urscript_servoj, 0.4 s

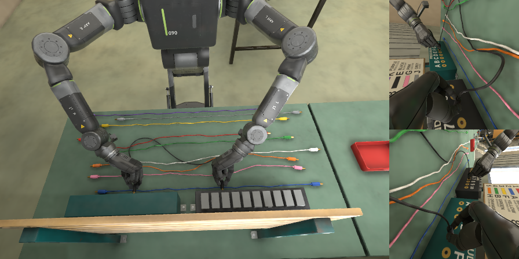R joints 97 38 -136 75 38 16 1, 633 -208 67, 72 1 -69, 0 100 2, 1, tips 16 35 125, 16 58 126, 7 45 62, -10 43 55, -22 42 51. L joints 94 30 -131 75 38 9 2, 637 120 67, 72 -4 -70, 3 100 -2, 2, tips 15 -35 124, 16 -58 125, 7 -45 62, -10 -43 56, -22 -42 51. Torso joints 326. Base. Camera 832 32 809, -50 -1 -87, 4 100 -3
servoj([1.6910, 0.6585, -2.3792, 1.3126, 0.6564, 0.2777, 0.0198]) # right
rq_move(251) # right
set_thumb([0.016, 0.035, 0.125]) # right
set_index([0.016, 0.058, 0.126]) # right
set_middle([0.007, 0.045, 0.062]) # right
set_ring([-0.010, 0.043, 0.055]) # right
set_little([-0.022, 0.042, 0.051]) # right
servoj([1.6446, 0.5209, -2.2814, 1.3127, 0.6699, 0.1494, 0.0385]) # left
rq_move(250) # left
set_thumb([0.015, -0.035, 0.124]) # left
set_index([0.016, -0.058, 0.125]) # left
set_middle([0.007, -0.045, 0.062]) # left
set_ring([-0.010, -0.043, 0.056]) # left
set_little([-0.022, -0.042, 0.051]) # left
set_torso([0.326])
set_base([0.000, 0.000, 0.0000])

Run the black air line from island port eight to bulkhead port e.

servoj([1.6718, 0.6479, -2.3654, 1.2746, 0.5936, 0.2998, 0.0767]) # right
rq_move(254) # right
set_thumb([0.016, 0.046, 0.121]) # right
set_index([0.017, 0.047, 0.122]) # right
set_middle([0.007, 0.045, 0.063]) # right
set_ring([-0.010, 0.043, 0.056]) # right
set_little([-0.021, 0.042, 0.051]) # right
servoj([1.6318, 0.5046, -2.2873, 1.2769, 0.6695, 0.1688, 0.0446]) # left
rq_move(253) # left
set_thumb([0.017, -0.044, 0.121]) # left
set_index([0.018, -0.048, 0.121]) # left
set_middle([0.007, -0.045, 0.063]) # left
set_little([-0.021, -0.041, 0.051]) # left
set_base([0.000, 0.000, -0.0002])
